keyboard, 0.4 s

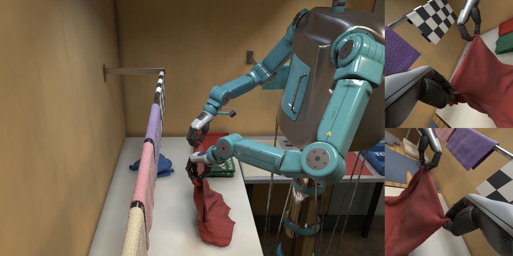R 24 697 1242, -10 99 -8, -78 -12 -61, 0, tips 14 44 122, 21 57 125, 4 56 124. L 23 696 1001, -10 99 8, 80 13 -59, 0, tips 15 -44 122, 20 -57 125, 5 -56 124. Base. Camera 986, 0 45 89, 100 0 0

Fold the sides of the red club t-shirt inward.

R> a37 f36 s1 k2 e1 j2 L> a37 f36 s1 i1 q1 j2
